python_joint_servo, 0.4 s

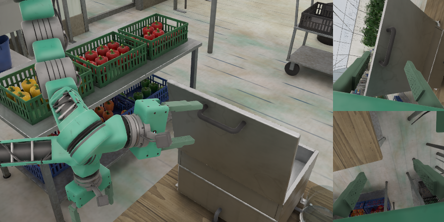R joints -35 12 4 84 137 123 172, 400 48 973, 0 0 -100, 0 -100 0, 104. L joints -26 23 33 51 59 123 126, 612 196 1306, 34 91 -25, 0 -26 -96, 74. Torso joints 513. Base. Camera 932 -290 1759, -51 63 -59, 77 63 0
right.servo_j([-0.617, 0.206, 0.067, 1.461, 2.393, 2.153, 3.010])
right.gripper.move(0.104)
left.servo_j([-0.455, 0.406, 0.579, 0.893, 1.035, 2.152, 2.208])
left.gripper.move(0.074)
torso.move(0.513)
base.move(0.000, 0.000, 0.000)

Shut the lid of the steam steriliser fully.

left.servo_j([-0.430, 0.413, 0.564, 0.892, 1.068, 2.111, 2.236])
left.gripper.move(0.034)
